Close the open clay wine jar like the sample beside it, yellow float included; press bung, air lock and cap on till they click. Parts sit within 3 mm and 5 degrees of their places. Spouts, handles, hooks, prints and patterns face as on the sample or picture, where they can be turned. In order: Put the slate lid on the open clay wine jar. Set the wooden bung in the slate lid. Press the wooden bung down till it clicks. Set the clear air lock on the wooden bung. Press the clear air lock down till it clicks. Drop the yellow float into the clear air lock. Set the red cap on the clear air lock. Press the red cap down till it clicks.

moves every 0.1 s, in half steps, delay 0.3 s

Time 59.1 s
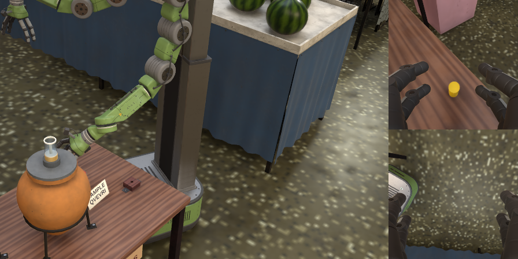C534 R318754784497600494411500545126t518426647i518574647m482574647r482426647e395711784 L393814635425564482477500597068t518542647i518458647m482458647r482542647e488733690

L493526500t500488500i500512500m500512500r500488500
L498518501t500487500i500512500m500512500r500488500
L500510500t500487500i500512500m500512500r500488500
Lt500494500i500512500m500511500r500488500
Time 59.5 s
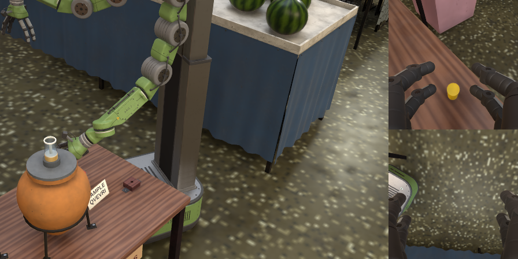C534 R318755784497600494411500545126t518426647i518574647m482574647r482426647e395711784 L390819635425564483477500597047t518531647i518468647m482468647r482532647e484733687

L502498499t500495500i500506500m500505500r500495500
Lt500498499i500501499
Lt500491497i500509496m500510496r500491496
L502492499t500485494i500519492m500520492r500480492
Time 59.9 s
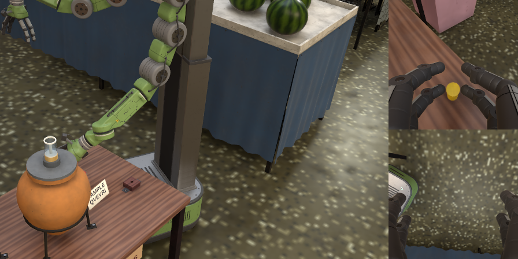C534 R319754784497600494411500545126t518426647i518574647m482574647r482426647e395711784 L390821635425564483477499597020t518518647i518482647m482482647r482518647e482733685

L502484499t500481491i500526487m500527486r500472486
L503470501t500488494i500517491m500525488r500475488
L502458503t500509504i500490505m500500501r500500501
L501446502t500510504
